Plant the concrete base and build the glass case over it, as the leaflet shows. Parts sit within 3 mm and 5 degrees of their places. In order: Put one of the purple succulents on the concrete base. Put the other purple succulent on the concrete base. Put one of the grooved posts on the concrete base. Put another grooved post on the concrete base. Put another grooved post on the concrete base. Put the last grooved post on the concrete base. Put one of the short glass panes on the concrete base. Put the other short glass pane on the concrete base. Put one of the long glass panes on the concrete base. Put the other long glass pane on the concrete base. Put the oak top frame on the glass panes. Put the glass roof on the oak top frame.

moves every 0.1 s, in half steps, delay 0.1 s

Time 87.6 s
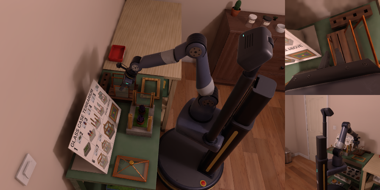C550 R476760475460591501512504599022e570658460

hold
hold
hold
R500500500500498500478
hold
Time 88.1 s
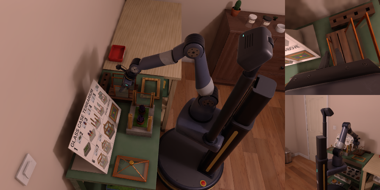C550 R476761474460591501512504599022e569659460

R503498501
hold
hold
hold
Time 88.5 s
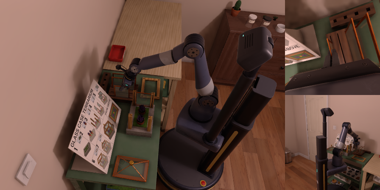C550 R476761474460592501511504599003e569659460

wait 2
R501480502
R501462502
R503454503
R503450503
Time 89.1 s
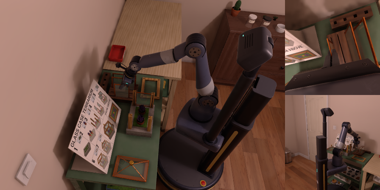C550 R476755475460592501511504599003e572658460

R506434500
R511418496
R522404490500502500500
R534394482
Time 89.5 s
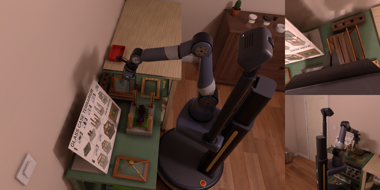C550 R478739474460591501511504599003e580654458

R547396466502502499500
R556406455
R562418442
R565430432500500500500
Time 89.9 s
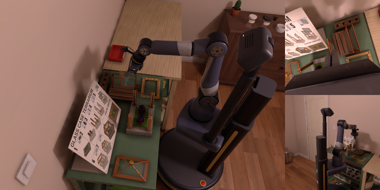C550 R489718464460592502512503599003e597650453

R565442422
R561454410
R554466402
R547478394499500498500
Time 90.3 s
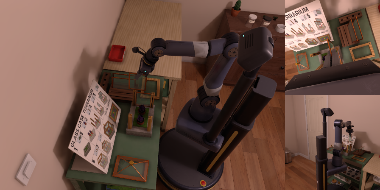C550 R502707446460591503512502599003e611650452

R534492388
R519504385500500500500
R503518389500500500500
R492528401
